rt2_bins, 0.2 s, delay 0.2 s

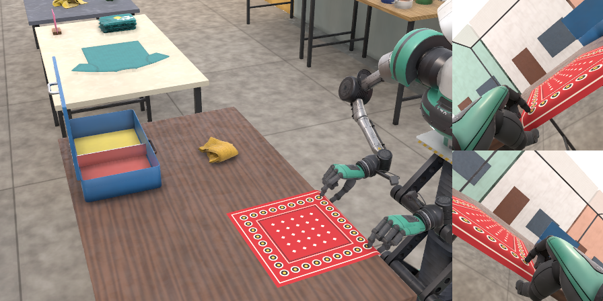R 393 -135 0, 68 -3 -73, 73 -1 68, 23, tips 15 19 124, 16 70 125, 6 44 75, -10 40 67, -22 39 60. L 404 127 0, 68 -2 -73, -73 1 -68, 21, tips 15 -20 124, 16 -70 125, 6 -43 74, -10 -40 66, -21 -39 60. Base. Camera 1204 1016 960, -33 -80 -50, -92 39 -2

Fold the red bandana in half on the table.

0 129 128 129 128 126 129 219 128 130 128 128 126 128 128 128 128 128 128 128 128 128 128 130 128 130 128 126 128 221 128 126 128 128 130 128 128 128 128 128 128 128 128 128 128 128 128 128
